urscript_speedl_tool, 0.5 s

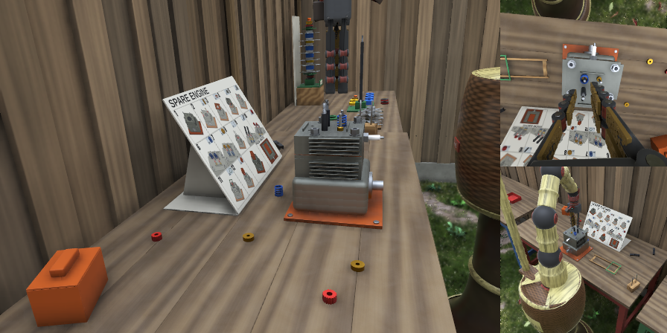R 178 109 823, 0 100 0, -19 0 -98, 27. Base. Camera 381, -2 33 94, 100 7 0

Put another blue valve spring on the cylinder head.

speedl(in_tool([-0.215, -0.033, 0.083, 0.00, 0.01, -1.23]), a=5)
rq_move(189)
set_base([0.000, 0.000, 0.000])
